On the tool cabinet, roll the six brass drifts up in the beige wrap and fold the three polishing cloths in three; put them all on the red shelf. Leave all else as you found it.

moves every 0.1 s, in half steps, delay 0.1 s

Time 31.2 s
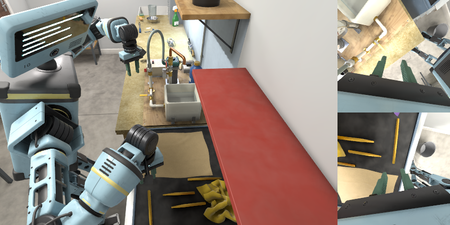C542 R482661338500600501408500461036e433628283 L453636482500600500424500435041e398594535

R498516452498530499500
R499514456500528500500
R501510463500524500500
R501508473500518500500
R501506482498512499500e487498494
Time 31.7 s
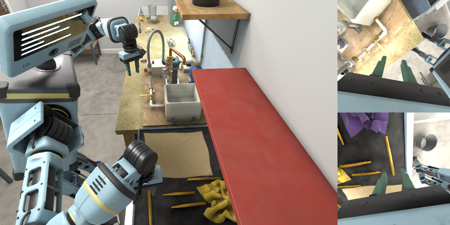C542 R482664328500600500402500483036e426632281 L453636482500600500424500435041e398594535

R501502490e493492496
R499500498500502500500
hold
R500500500
R502502501
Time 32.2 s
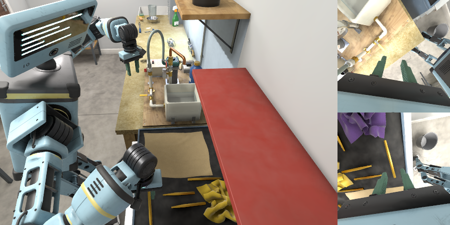C542 R482665326500600500401500487036e423631280 L453636482500600500424500435041e398594535

R504512501
R506526502
R508538500
R508548500
R506554500
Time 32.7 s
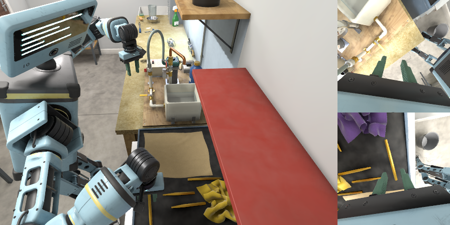C542 R484673327500600500401500487036e423631280 L453636482500600500424500435041e398594535

R502550501e497504497
R500538500e499504498
R500524500e498504499
R500510500
hold
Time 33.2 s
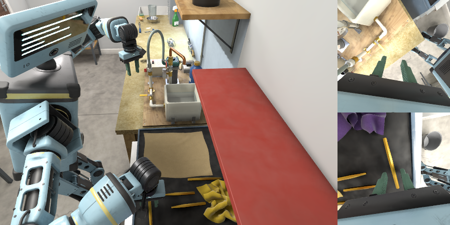C542 R484682327500600500401500487036e423631280 L453636482500600500424500435041e398594535

hold
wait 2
R500502500
R500504500
R500506500
hold
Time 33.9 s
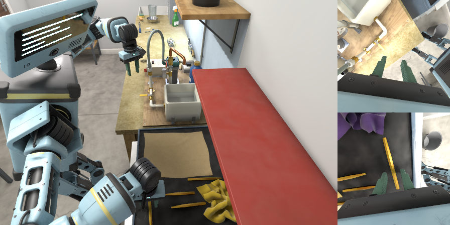C542 R484682327500600500401500487036e422631280 L453636482500600500424500435041e398594535

R500504500
R500504500
R500506500
hold
R500504500
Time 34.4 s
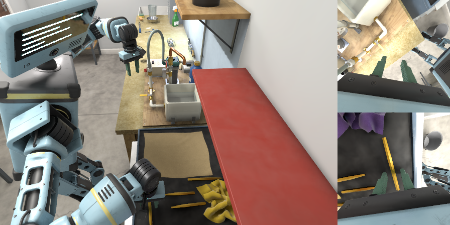C542 R484683327500600500401500487036e422631280 L453636482500600500424500435041e398594535

R500504500
R500506500
hold
R500504500
R500504500
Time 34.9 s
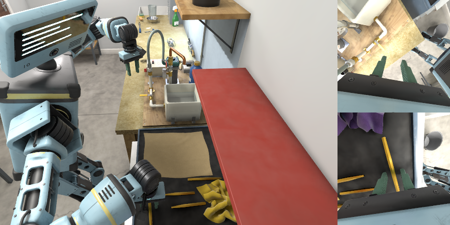C542 R484684327500600500401500487036e422631280 L453636482500600500424500435041e398594535

R500504500
R500504500
R500502500
R500498500
hold
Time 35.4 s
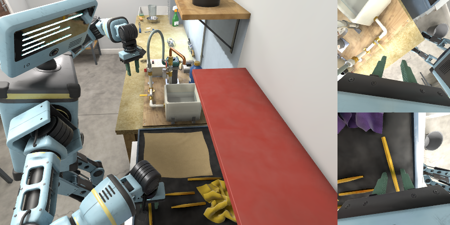C542 R484685327500600500401500487036e422631280 L453636482500600500424500435041e398594535

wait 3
R500502500
R500504500
R500504500
R500504500
R500500500
hold
hold
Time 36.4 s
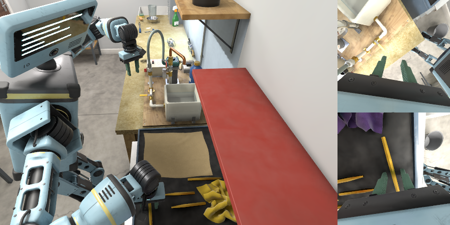C542 R484685327500600500401500487036e422631280 L453636482500600500424500435041e398594535

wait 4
R500498500
hold
hold
hold
R500500500500500500464
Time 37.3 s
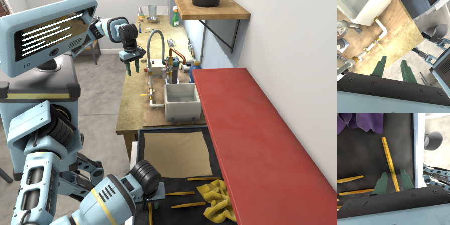C542 R484685327500600500401500487036e422631280 L453636482500600500424500435041e398594535

hold
hold
hold
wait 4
R501480502
R504460509
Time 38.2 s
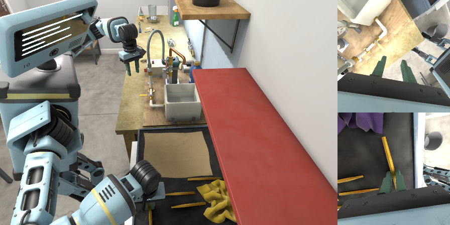C542 R484685327500600500401500487011e423631280 L453636482500600500424500435041e398594535

R505450528
R508454548
R509470569499502502500
R510486581
R510494586500504500500
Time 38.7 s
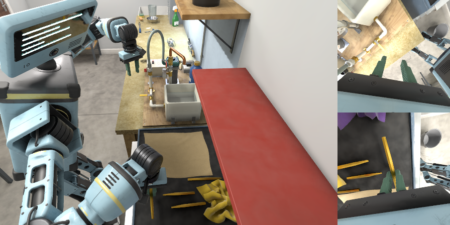C542 R486674339500600500401500488011e435626284 L453636482500600500424500435041e398594535

R510496587
R510496587
R510496587500502500500
R510496586500504500500
R510496586502504501500e566470557
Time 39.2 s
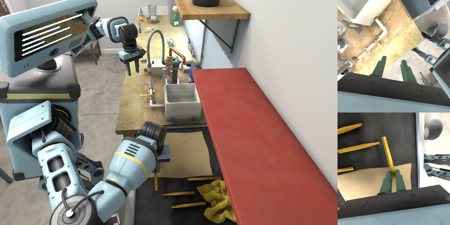C542 R489673363500600499400500490011e455619296 L453636482500600500424500435041e398594535

R510500586e562466562
R510504586501502498500e561474568
R507512574
R506512562
R505510545
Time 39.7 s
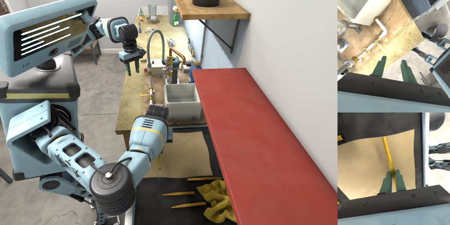C542 R491674385500600499400500493011e470614312 L453636482500600500424500435041e398594535

R502510532
R502506517
hold
hold
hold
